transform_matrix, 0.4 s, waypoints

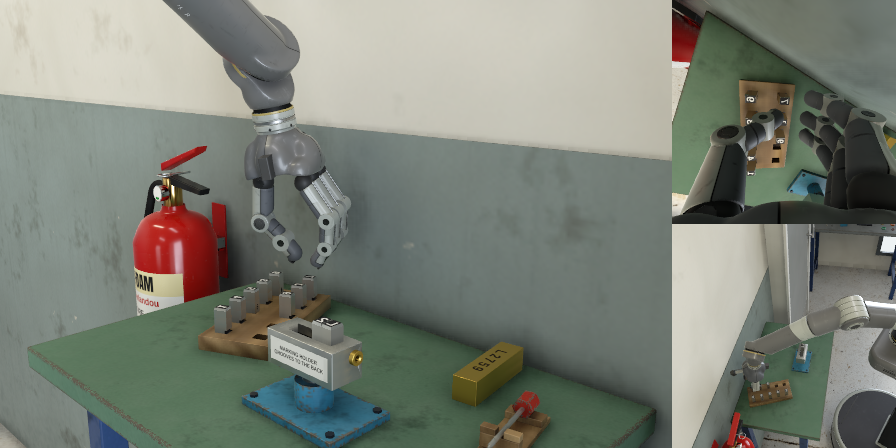R 559 498 104, 19 0 -98, 76 -63 14, 22, tips 0 -13 176, 30 34 178, 0 33 178, -30 34 178. Camera 244 -449 377, 35 91 -23, 93 -37 0
matrix: 0.622 0.760 0.189 0.559 0.773 -0.634 0.004 0.498 0.123 0.144 -0.982 0.104; gripper: 0.022; thumb: 0.000 -0.013 0.176; index: 0.030 0.034 0.178; middle: 0.000 0.033 0.178; ring: -0.030 0.034 0.178

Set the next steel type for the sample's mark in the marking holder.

matrix: 0.653 0.729 0.204 0.564 0.744 -0.668 0.008 0.511 0.142 0.147 -0.979 0.081; index: 0.030 0.035 0.178; ring: -0.030 0.035 0.178
